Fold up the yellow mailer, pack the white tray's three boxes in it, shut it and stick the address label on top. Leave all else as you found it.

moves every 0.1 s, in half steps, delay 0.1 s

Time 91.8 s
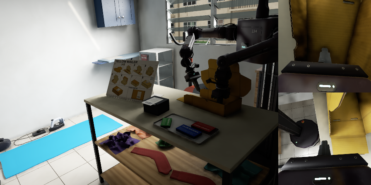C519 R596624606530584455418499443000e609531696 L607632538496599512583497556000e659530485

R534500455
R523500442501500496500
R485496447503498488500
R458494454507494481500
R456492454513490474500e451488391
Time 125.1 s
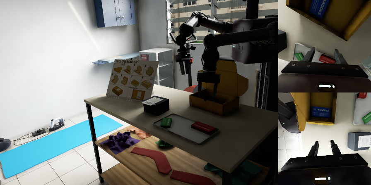C519 R569587588507597475430487430040e608504667 L582604515489599493588507453066e650523481

L478516422510430502500
L476520438511426505500
L476522447509426504500e486496505
L478520449509428504500
L477518453509432504500
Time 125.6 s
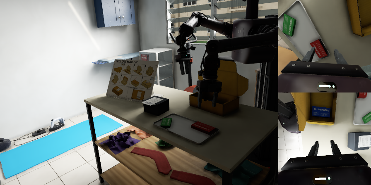C519 R569588588507597475430487430040e608504667 L576609494490599496597511520066e653526480

L480518458509438504500
L486512474505458503500
L497504489503480503500
hold
L504498501500500500500
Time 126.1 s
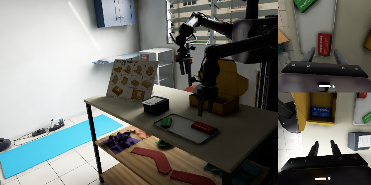C519 R569588588507597475430487430040e608504667 L571613484488599498577510563066e651526481

L501498502
L501498502
L501502502
L498522500503500495500
L494544499507500489500
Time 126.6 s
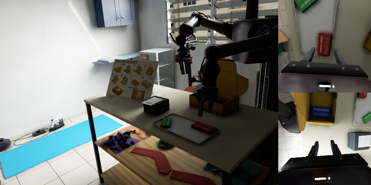C519 R569588588507597475430487430040e608504667 L570613484488599498577510563066e651527481

L492552498507500489500
L494546499506500491500
L500534502
L503524503
L503520503500500500500
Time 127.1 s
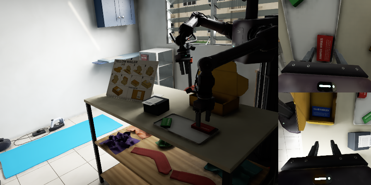C519 R569588588507597475430487430040e608504667 L568626484497600504578500563066e640528485

L501518502
L501510502
L501502502
L501498502500500502497
hold
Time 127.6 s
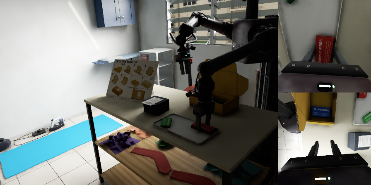C519 R569588588507597475430487430040e608504667 L569630484497600504578500563066e639529486

L502498500500500500497
hold
L501498502500500500497
hold
L501498502500500500497
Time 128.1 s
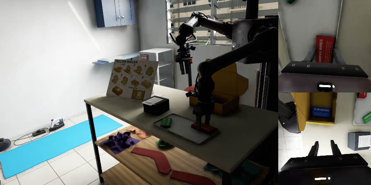C519 R569588588507597475430487430040e608504667 L568630484497600504578500563060e639530486

hold
L504498501500500502497
hold
L504498501500500500497
hold
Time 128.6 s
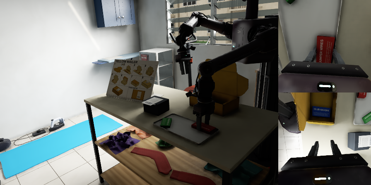C519 R569588588507597475430487430040e608504667 L569630484496600504578500563055e639530486

L501498502500500500497
L501498502500500500497
L501498502500500500497
L501498502500500502497
L502498500500500502497
L502498500500500500497
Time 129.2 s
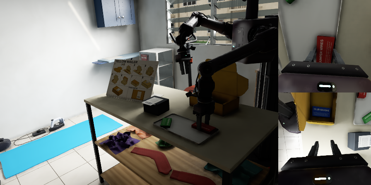C519 R569588588507597475430487430040e608504667 L569630484497600504578500563054e639530486

L501500502500500500497
L503494503
L503470503497500503500
L505444505494502507497
L512434517492516508500
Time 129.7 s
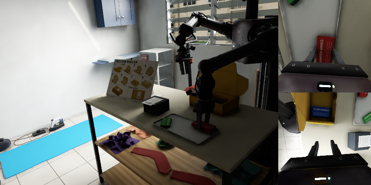C519 R569588588507597475430487430040e608504667 L569626484495600503578502562054e641529485

L519434532490534508500
L523444541491548504500
L525458548492554500500
L524464551492558500500
L526466552492560500500
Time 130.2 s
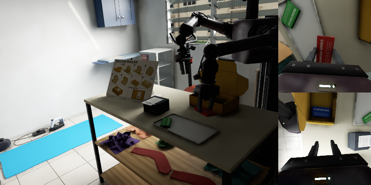C519 R569588588507597475430487430040e608504667 L574610495490599497597510521054e651527481

L530468553492560498500
L533470556492560498500
L541476566495558497500
L551484575500556494500
L562494582502552492500e502492500
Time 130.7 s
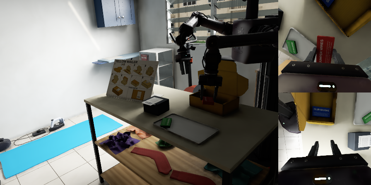C519 R569588588507597475430487430040e608504667 L583604510490599497595508470054e654526480

L569502586502548490500
L571506586503546488500
L573508587505544489500
L571508586505544489500
L569506579503542488500
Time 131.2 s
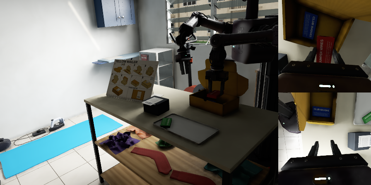C519 R569588588507597475430487430040e608504667 L601605533499600502572502430054e653525480

L542502548502526492500
L514500518
hold
hold
hold
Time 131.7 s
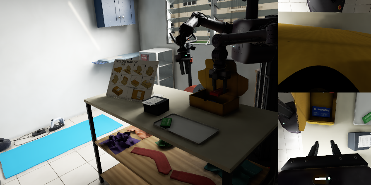C519 R569588588507597475430487430040e608504667 L609606542504600503560500420054e648524482

hold
L501528502
L501558502e484506504
L502568500
L502566500
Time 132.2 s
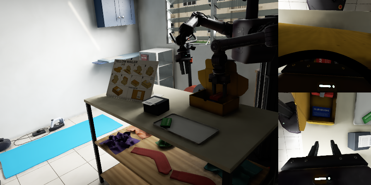C519 R569587588507597475430487430040e608504667 L609615542505600503560500420054e647524483

L504562501
L502552500
L502538500
L503524503500500502512
L501510502
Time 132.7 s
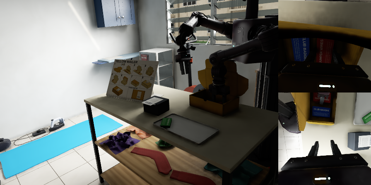C519 R569588588507597475430487430040e608504667 L609629541504600503560499420054e642528484

hold
hold
hold
hold
hold
hold
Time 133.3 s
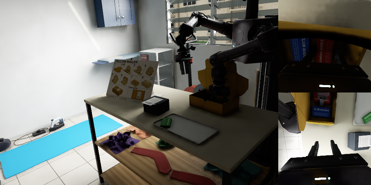C519 R569588588507597475430487430040e608504667 L609630541504600503560500420066e642529484

L493460496497500503500
L483422487494500509500
L469410478490498516500
L452414469484498521500
L430428468485494519500
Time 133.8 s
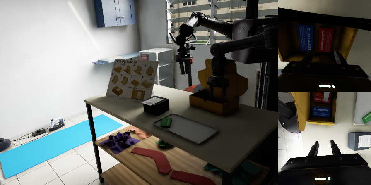C519 R569587588507597475430487430040e608504667 L603615538495600497560501420066e646526483

L409446469490486516503
L397466474495482511500e462474521
L392480477496480509500e449472530
L392488477498478510500
L393494473499474510500
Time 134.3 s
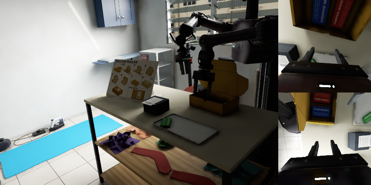C519 R569588588507597475430487430040e608504667 L573604528484598488573503432069e636519489

L398506464499470510500
L401518452499466512500
L404526447499464514500e454508536
L408530446499464514500
L414530449499466514500
